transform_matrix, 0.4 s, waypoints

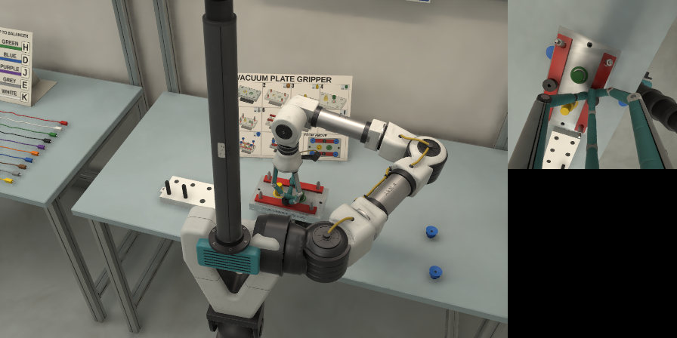R 400 -67 114, 0 -1 -100, -97 26 0, 17, tips 0 -14 198, 14 0 198, 15 -10 192. Base. Camera -662 -225 1246, 71 17 -68, 22 -98 -2
matrix: -0.256 -0.967 0.003 0.400 -0.967 0.256 -0.006 -0.067 0.005 -0.005 -1.000 0.114; gripper: 0.017; thumb: 0.000 -0.014 0.198; index: 0.014 0.000 0.198; middle: 0.015 -0.010 0.192
base: 0.000 0.000 0.000

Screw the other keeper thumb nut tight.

matrix: -0.654 -0.757 -0.001 0.399 -0.757 0.654 0.003 -0.065 -0.001 0.003 -1.000 0.114; gripper: 0.022; thumb: 0.000 0.003 0.191; index: -0.016 -0.009 0.186; middle: 0.026 -0.015 0.185
